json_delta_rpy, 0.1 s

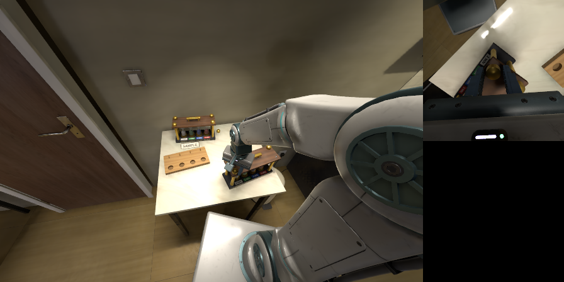R 330 136 156, 0 -1 -100, 24 97 -1, 33. Base. Head 13 48. Camera 1 167 693, 65 15 -74, 22 -98 0

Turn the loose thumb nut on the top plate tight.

{"arm": {"rotation": {"roll": 0.0, "pitch": 0.0, "yaw": -12.6}, "grip": 0.20}}
